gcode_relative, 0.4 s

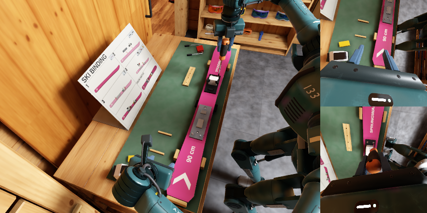R 381 -243 217, 0 -1 -100, -94 -33 1, 33. L 462 316 168, -2 -62 -79, -100 4 0, 56. Base. Camera 338 536 745, 28 -57 -77, -93 -36 -7

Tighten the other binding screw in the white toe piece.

T1 G91 G1 X0.1 Y0.0 Z0.4 A0.4 B-0.3 C47.1 S0.0
